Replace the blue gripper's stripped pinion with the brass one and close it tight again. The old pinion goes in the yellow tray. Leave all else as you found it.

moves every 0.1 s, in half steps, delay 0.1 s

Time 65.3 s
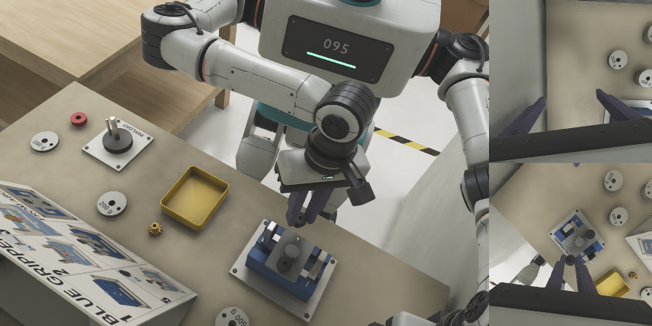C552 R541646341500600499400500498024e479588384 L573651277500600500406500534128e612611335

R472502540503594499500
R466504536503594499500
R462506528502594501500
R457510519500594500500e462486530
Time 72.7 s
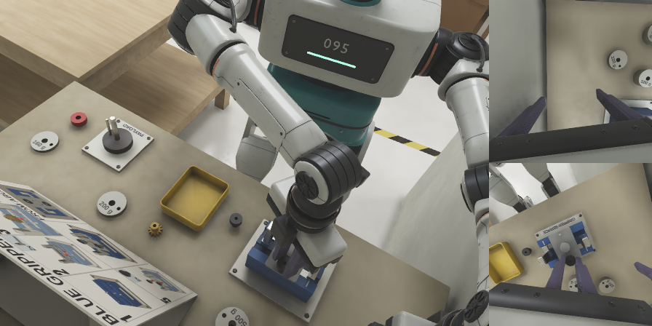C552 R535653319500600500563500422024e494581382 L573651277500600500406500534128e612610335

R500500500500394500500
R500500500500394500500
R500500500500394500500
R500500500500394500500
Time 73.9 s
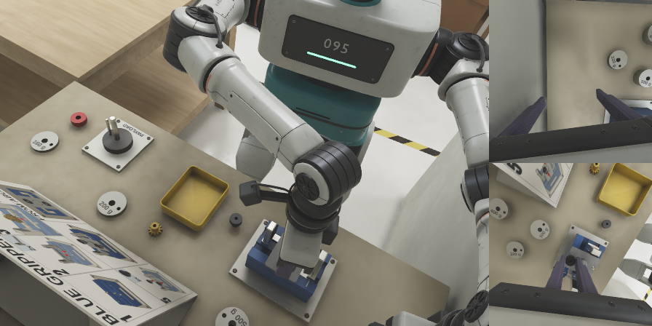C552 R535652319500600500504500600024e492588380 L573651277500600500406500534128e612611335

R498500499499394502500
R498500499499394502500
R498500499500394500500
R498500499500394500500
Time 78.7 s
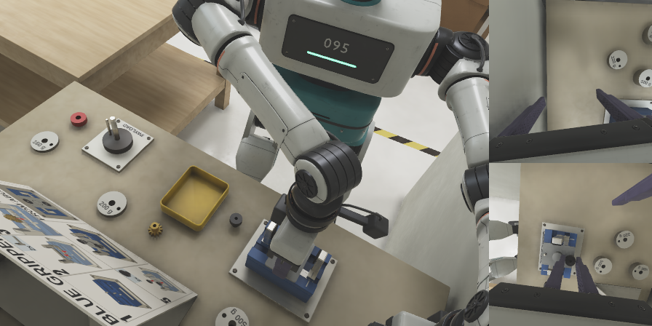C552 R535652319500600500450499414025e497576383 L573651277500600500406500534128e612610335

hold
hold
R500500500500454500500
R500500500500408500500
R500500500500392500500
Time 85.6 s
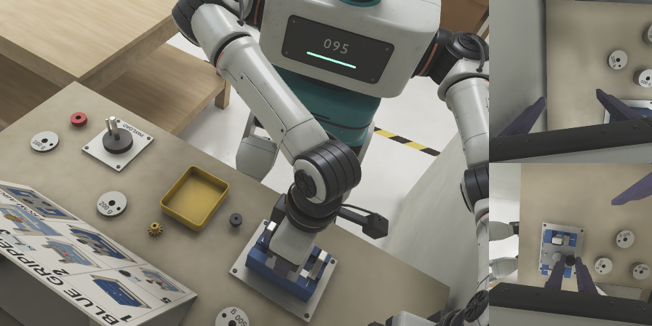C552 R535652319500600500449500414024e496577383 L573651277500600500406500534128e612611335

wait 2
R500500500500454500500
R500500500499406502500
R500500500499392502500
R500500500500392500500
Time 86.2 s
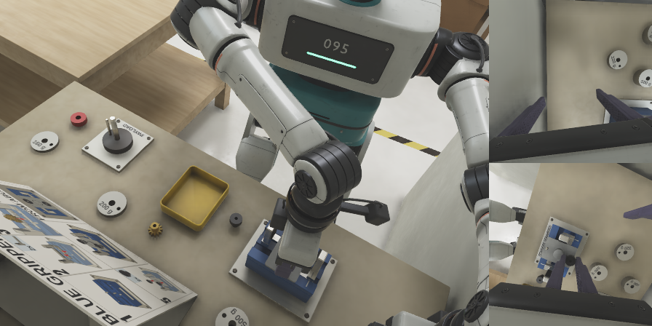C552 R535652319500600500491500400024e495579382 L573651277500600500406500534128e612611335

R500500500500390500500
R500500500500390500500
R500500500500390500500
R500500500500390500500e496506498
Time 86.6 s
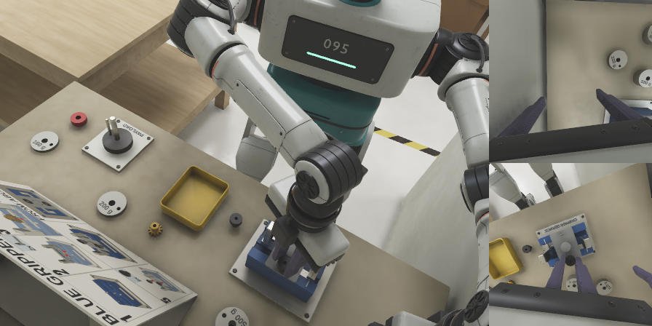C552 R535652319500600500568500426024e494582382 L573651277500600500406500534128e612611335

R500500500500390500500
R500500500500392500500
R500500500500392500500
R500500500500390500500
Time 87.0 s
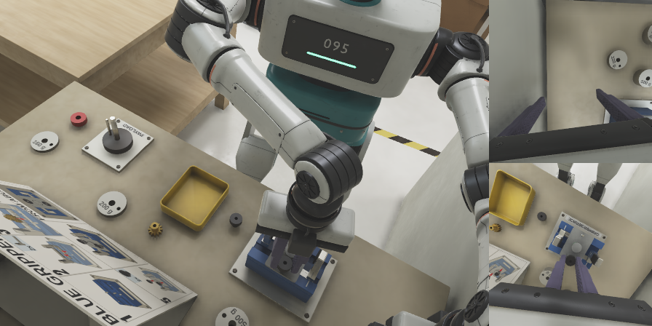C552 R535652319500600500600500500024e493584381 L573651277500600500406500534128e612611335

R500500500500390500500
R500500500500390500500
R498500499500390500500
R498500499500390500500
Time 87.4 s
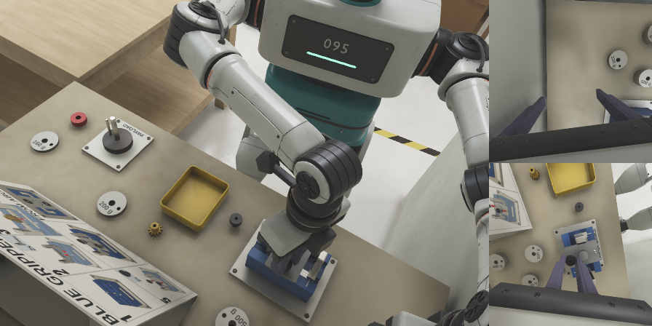C552 R535652319500600500567500574024e492587380 L573651277500600500406500534128e612611335

R498500499500392500500
R498500499500392500500
R498500499500390500500
R498500499500390500500
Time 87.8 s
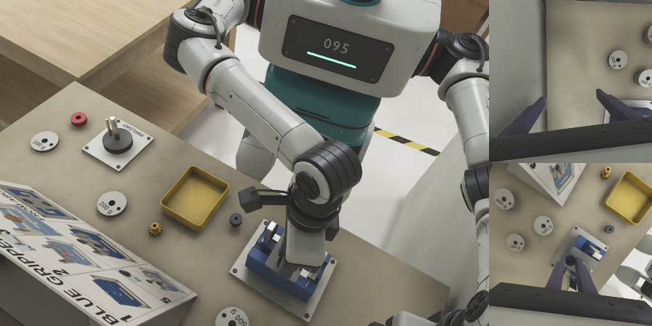C552 R535652319500600500490500600024e491589380 L573651277500600500406500534128e612611335

R498500499500390500500
R498500499500390500500e500500500
R498500499497390501500
R498500499497392501500
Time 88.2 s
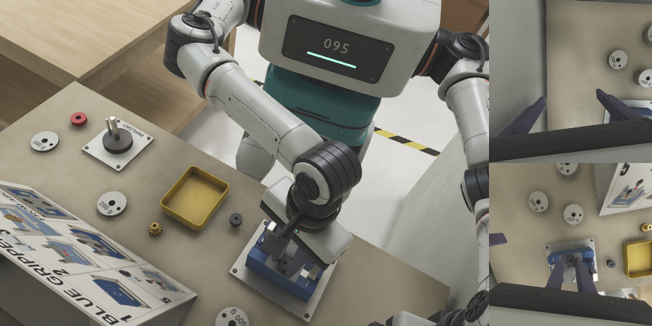C552 R535652319500600500420500559024e491590380 L573651277500600500406500534128e612610335

R498500499500392500500
R498500499500398500514
R498500499500436500509
R498500499500478500500
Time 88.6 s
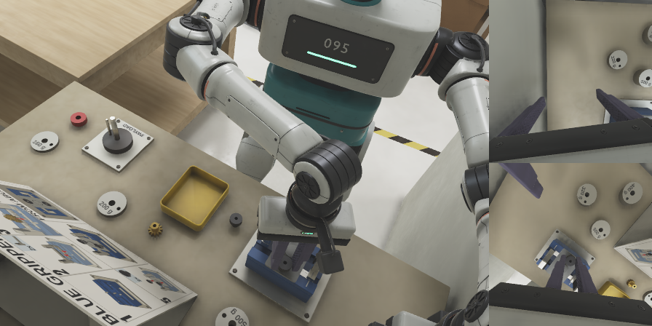C552 R535652319500600500401500488024e491591380 L573651277500600500406500534128e612610335

hold
R502500501500508500500
R502500501500542500500
R502500501500580500500
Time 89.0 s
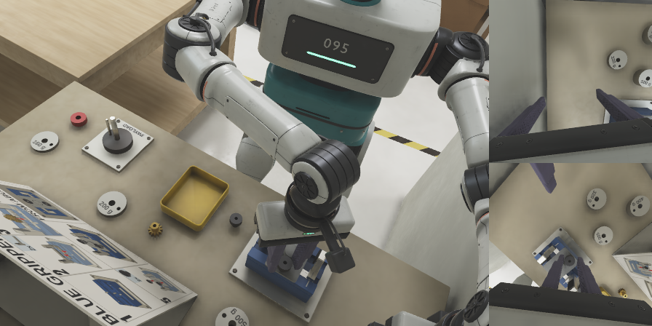C552 R535652319500600500400500497033e491591380 L573651277500600500406500534128e612610335

R500500500500598500500
R500500500500602500500
R502500501500602500500
R502500501501600498500
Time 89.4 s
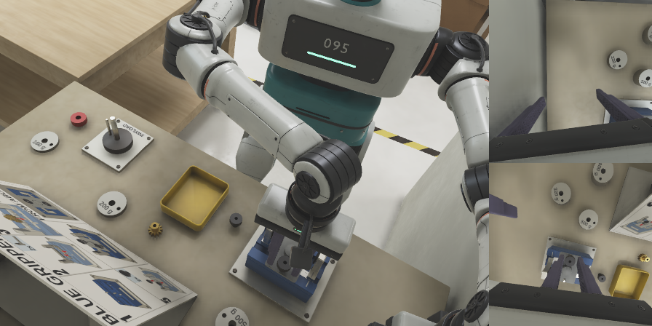C552 R535652319500600500425500567033e491590380 L573651277500600500406500534128e612610335

R500500500501600498500
R498500499500602500500e503486503
R500500500500600500500
R500500500500600500500
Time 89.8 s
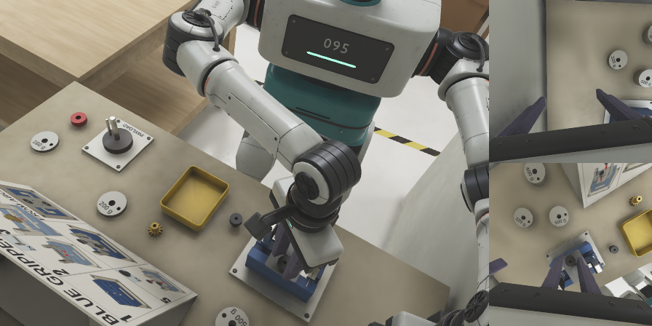C552 R535652319500600500492500600033e492588380 L573651277500600500406500534128e612611335

R500500500500602500500
R500500500500602500500
R500500500500600500500
R500500500500600500500
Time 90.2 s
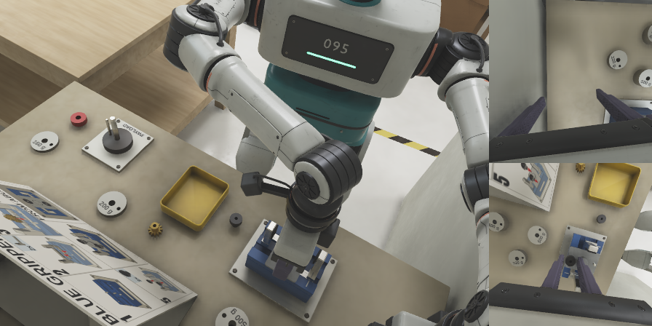C552 R535652319500600500556500583033e492586381 L573651277500600500406500534128e612611335

R502500501498600499500
R500500500500600500500
R500498500500602500500
R501500498500602500500
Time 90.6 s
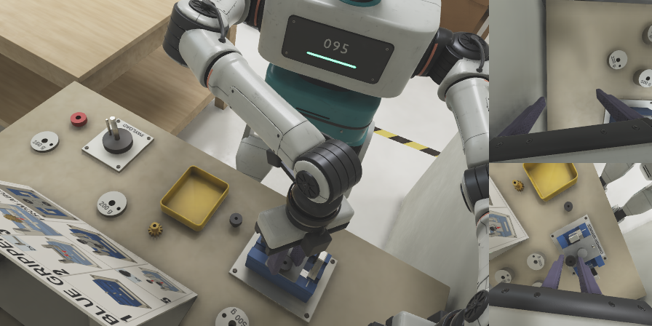C552 R535652319500600500598500521033e493584381 L573651277500600500406500534128e612611335

R500500500500600500500
R500500500500594500500e505484504
R500500500500558500500
R502500501500520500500
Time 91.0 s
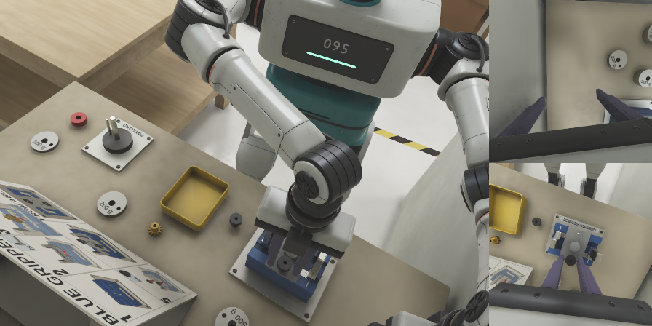C552 R535652319500600500588500452033e494582382 L573651277500600500406500534128e612610335

hold
R500500500500500500467
hold
hold
hold
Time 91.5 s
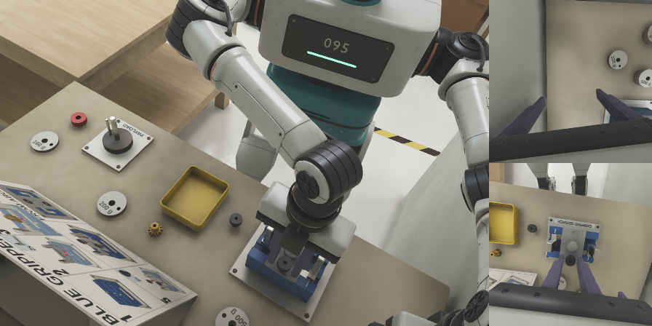C552 R535652319500600500586500449033e494582382 L573651277500600500406500534128e612610335

hold
hold
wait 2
R500500500500456500500
R500500500500414500500
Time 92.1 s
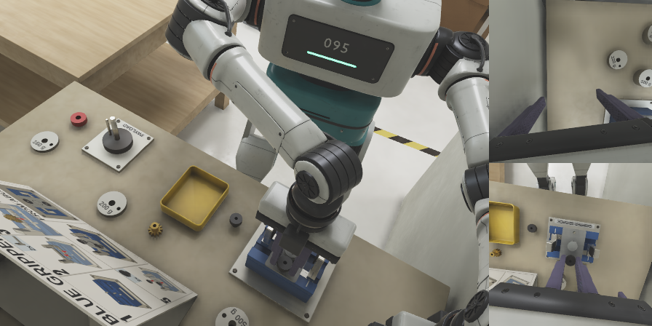C552 R535652319500600500588500452024e493582381 L573651277500600500406500534128e612610335

R500500500500400500500
R500500500500400500500
R500500500500400500500
R500500500500400500500
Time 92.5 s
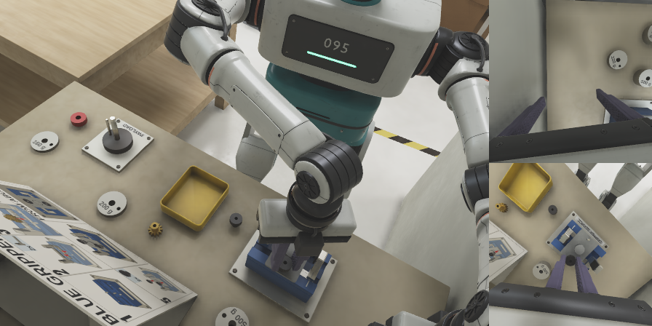C552 R535652319500600500594500535024e492585381 L573651277500600500406500534128e612610335

R498500499500398500500
R498500499500398500500
R498500499500400500500
R498500499500400500500
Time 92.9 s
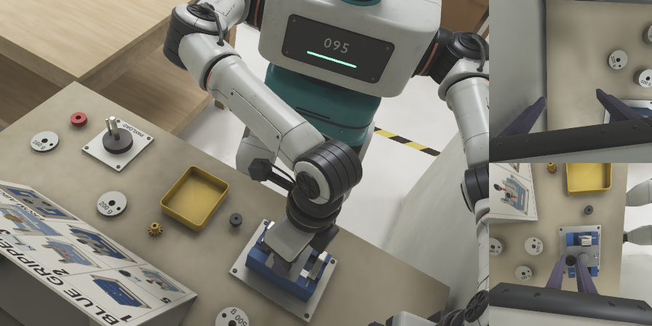C552 R535652319500600500552500586024e492587380 L573651277500600500406500534128e612610335

R498500499500398500500
R498500499500398500500
R498500499500400500500
R498500499500400500500
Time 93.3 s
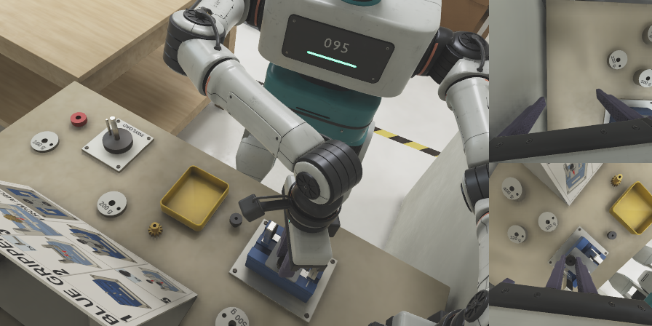C552 R535652319500600500477500597024e491589380 L573651277500600500406500534128e612610335

R498500499500398500500
R498500499500398500500
R498500499497400501500
R500500500497400501500e497498501
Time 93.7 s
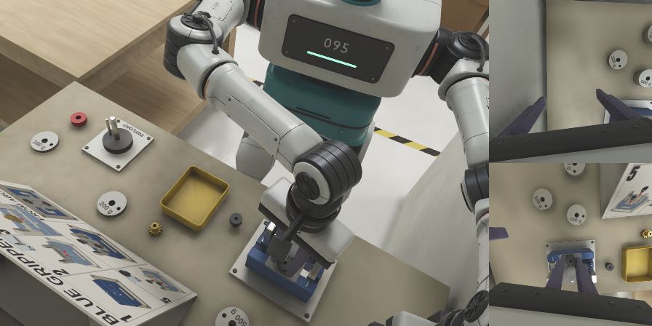C552 R535652319500600500416500554024e491591380 L573651277500600500406500534128e612610335

R500500500500400500500
R500500500502406501500
R500496500499442502500
R500494500499480502500
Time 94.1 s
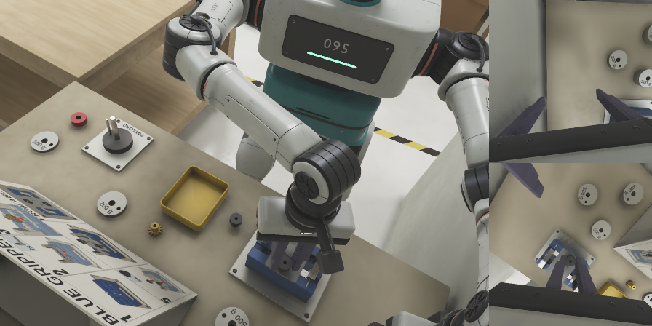C552 R535652319500600500401500487024e491591380 L573651277500600500406500534128e612611335

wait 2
R500500500
hold
R500498500
R500490500
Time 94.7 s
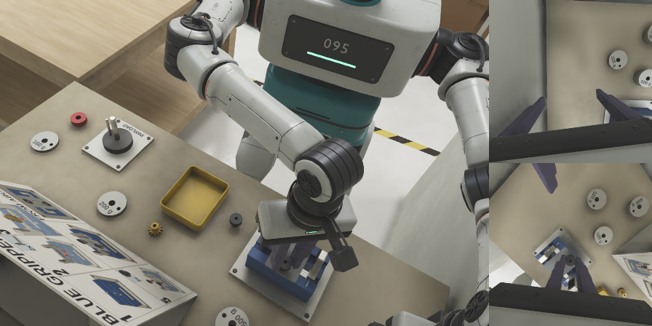C552 R535651319500600500401500484024e491591380 L573651277500600500406500534128e612611335

R498482499
R481478499500504500500
R463478500500510500500
R442488515501520498500
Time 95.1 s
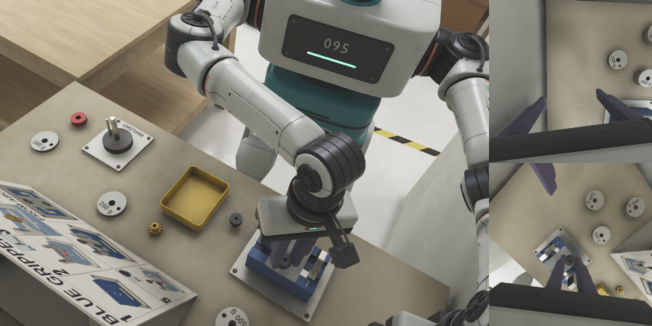C552 R532647319499600500401499486024e489589381 L573651277500600500406500534128e612611335

R428500533500526500500
R422514546500530500500
R426528552501530498500
R436548549503530499500
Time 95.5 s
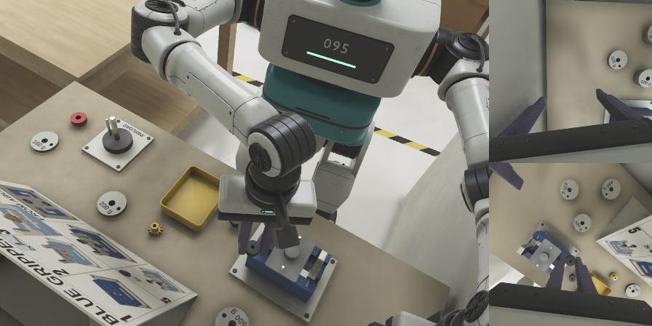C552 R517648326500600499400500506024e470590388 L573651277500600500406500534128e612611335

R450562542502528501500
R470570526502522501500e466522520
R486566514500514500500
R494548504500506500500
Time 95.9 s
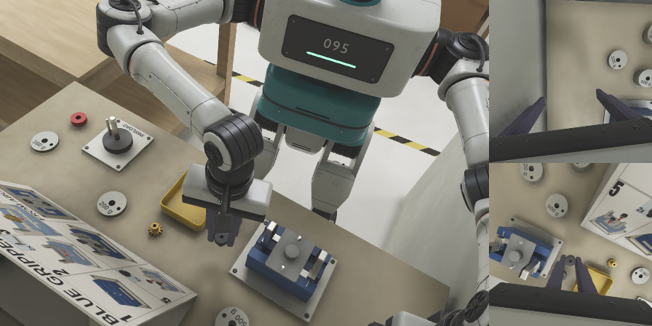C552 R507662333500600500403500525024e461595393 L573651277500600500406500534128e612610335

R498530499500502500500
R500518500
R500512500500500500515
R500506500
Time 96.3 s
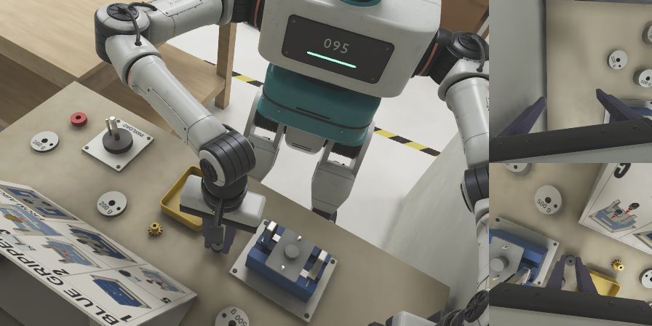C552 R507668334500600500404500527024e461597393 L573651277500600500406500534128e612611335

hold
hold
hold
hold
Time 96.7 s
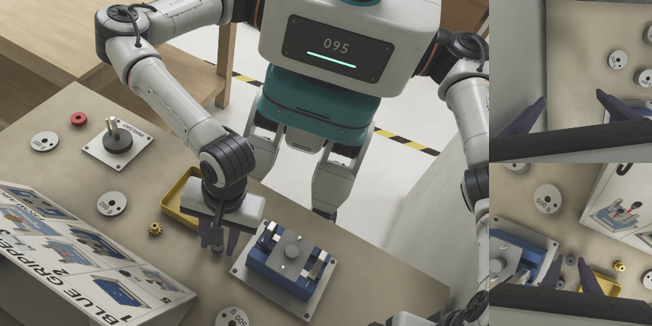C552 R507669334500600500404500527039e461597393 L573651277500600500406500534128e612611335

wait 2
R500488500
R500472500
R500450500
R500430500
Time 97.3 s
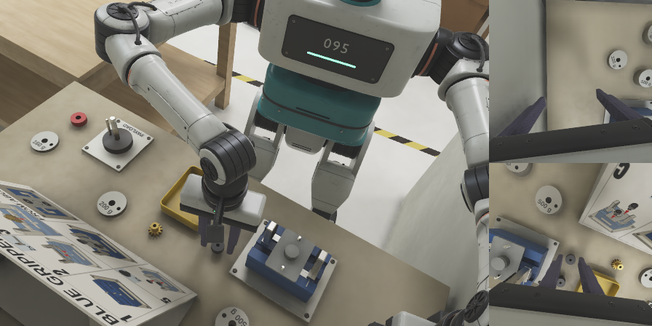C552 R507665334500600500404500527039e461595394 L573651277500600500406500534128e612610335

R503412499
R512406496500502500500
R536416491500508500500
R560430486502514501500
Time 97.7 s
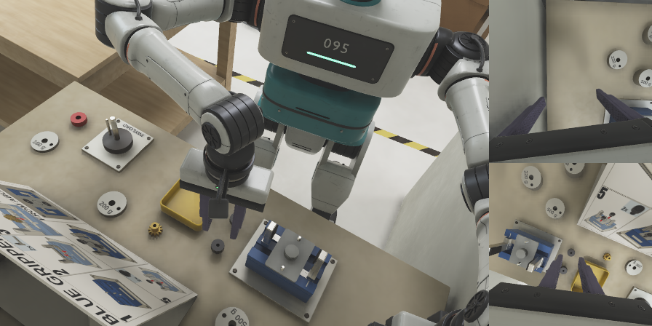C552 R509645333500600499404500528039e465586393 L573651277500600500406500534128e612610335

R579454481502518501500
R590476477500520500500
R594500476500520500500
R590514477498520499500
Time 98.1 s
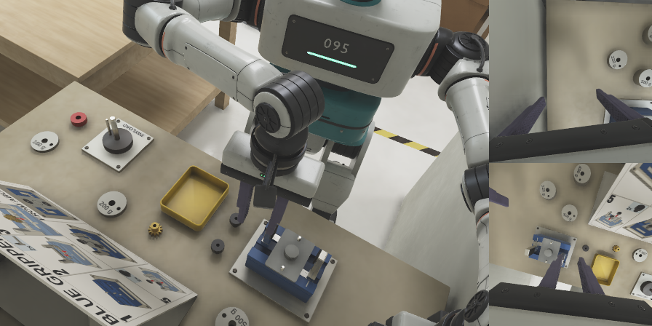C552 R527637329500600500409500541039e482582385 L573651277500600500406500534128e612610335

R565532484498516499500
R537544489498512499500e525512487
R515538495
R505522498
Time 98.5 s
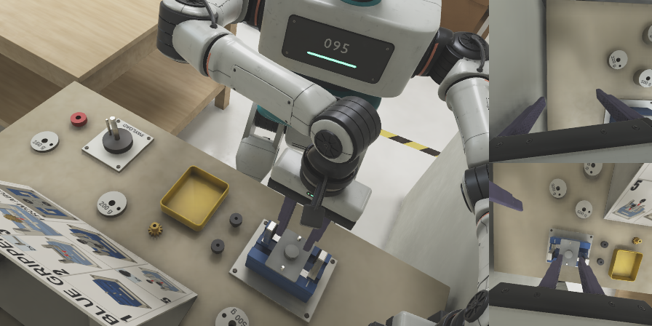C552 R539644326499600500414500551039e489585382 L573651277500600500406500534128e612610335

R500510500
hold
R500500500
hold
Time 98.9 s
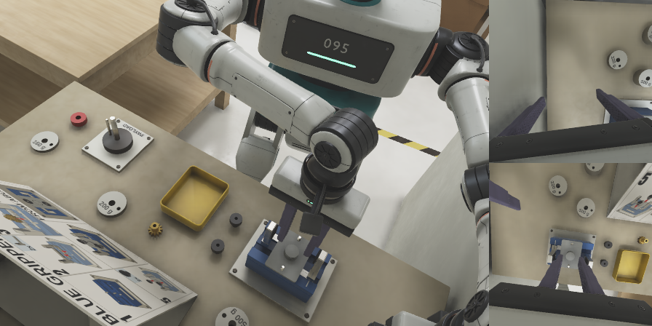C552 R539646326500600499414500551039e489585382 L573651277500600500406500534128e612610335

hold
R500508500
R500518500
R500526500
R500530500
R500530500502500501500
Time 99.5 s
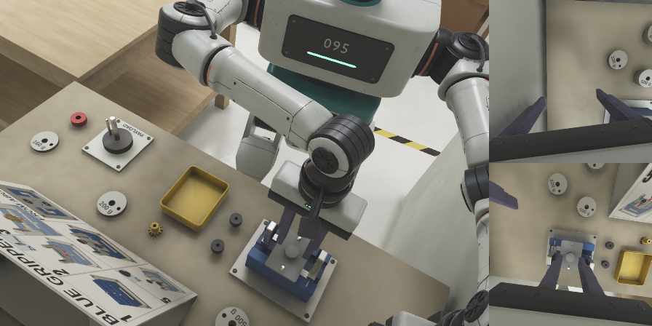C552 R539650326500600500414500551039e488588381 L573651277500600500406500534128e612610335

R500526500
R502520501
R500512500
R500506500
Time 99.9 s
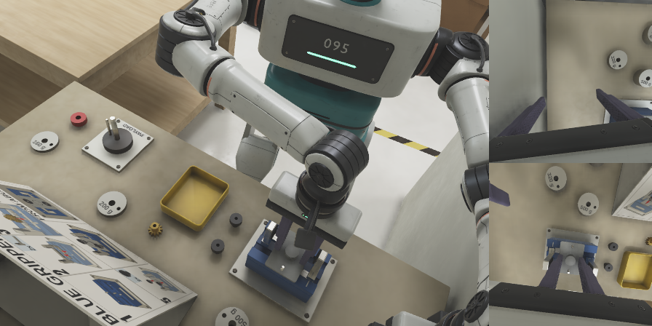C552 R539656326499600500414499551039e488590381 L573651277500600500406500534128e612610335

hold
hold
R500500500500500500494
hold
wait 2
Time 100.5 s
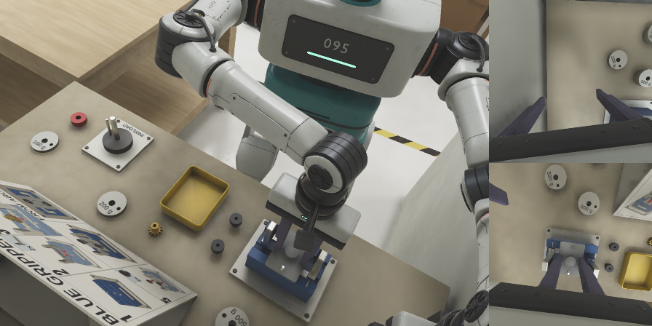C552 R539656326500600500414499551039e488590381 L573651277500600500406500534128e612610335

hold
R500500500500500500494
hold
R500500500500500500494
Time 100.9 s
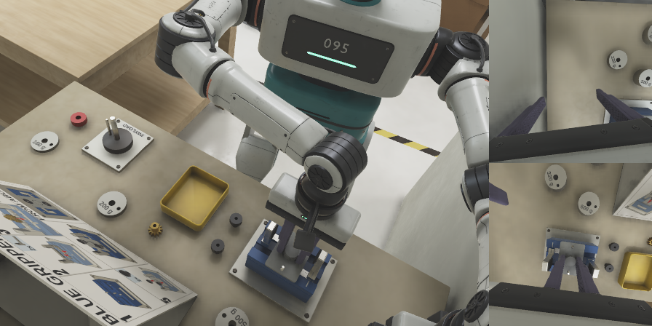C552 R539656326500600500414499551027e488590381 L573651277500600500406500534128e612610335

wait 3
R500500500500500500494
hold
hold
R500492500
R500484500
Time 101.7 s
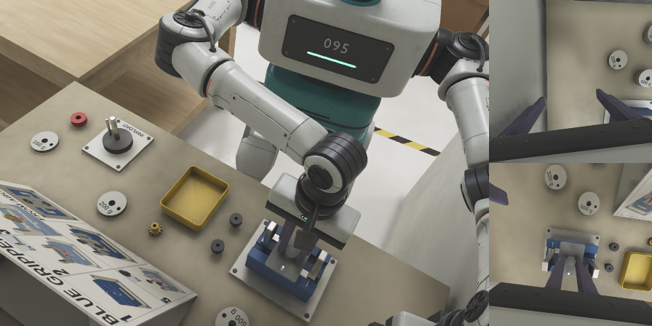C552 R539656326500600500414499551025e488590381 L573651277500600500406500534128e612610335

R500478500
R500472500
R500458500
R497442501
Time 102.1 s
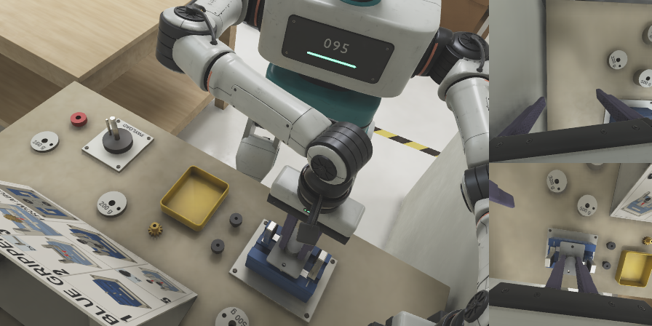C552 R539649326500600500414500551025e489587381 L573651277500600500406500534128e612610335

R484436513
R468440526
R446458542
R429476557
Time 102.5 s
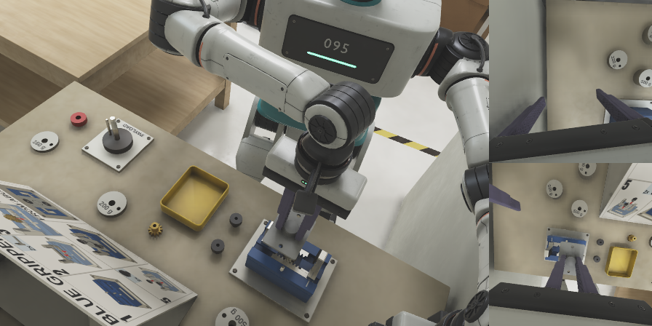C552 R532637332499600500414500551025e482581386 L573651277500600500406500534128e612610335

R419490564
R418496566e413496557
R419500564e420498562
R421500565
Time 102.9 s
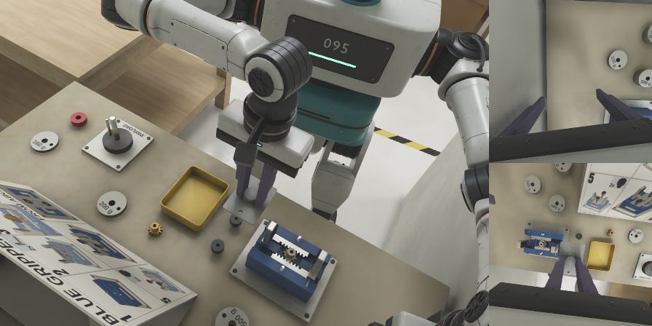C552 R514635345500600499414500551025e462580398 L573651277500600500406500534128e612610335

R418502566
R418500566
R419502564
R419506564
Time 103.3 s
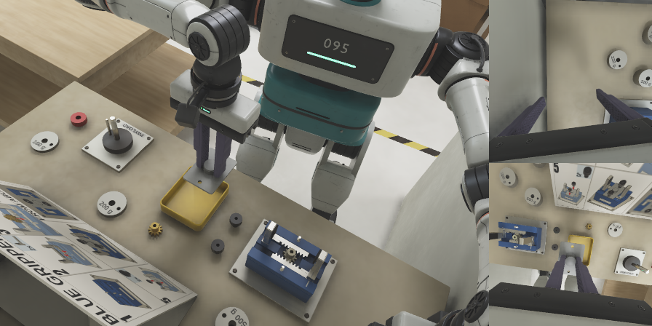C552 R497635359500600499414500551025e447583413 L573651277500600500406500534128e612610335

R420518562e450522583
R424530562e456526584
R432548554e464534576
R442566545
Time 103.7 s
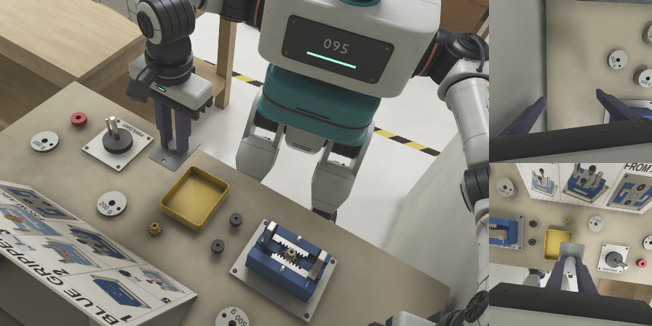C552 R480642372500600500414500551025e436589431 L573651277500600500406500534128e612610335

R455582535
R470590524
R483588515
R491578507
